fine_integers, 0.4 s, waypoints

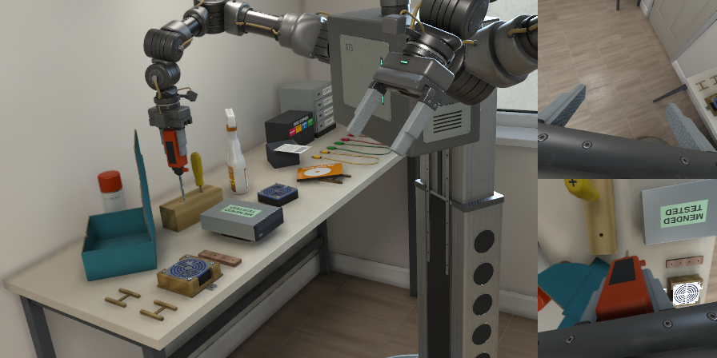R 507 -395 1032, 0 1 -100, -63 78 1, 42. L 373 459 1256, 64 3 -76, 2 -100 -2, 110. Base. Camera 790 1183 1520, -30 -88 -35, -93 36 -10
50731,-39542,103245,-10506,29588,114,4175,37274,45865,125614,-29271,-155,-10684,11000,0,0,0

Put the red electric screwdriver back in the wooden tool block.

50502,-46977,102534,-7684,30409,2,3166,37263,45901,125606,-29265,-161,-10681,11000,-1,1,0
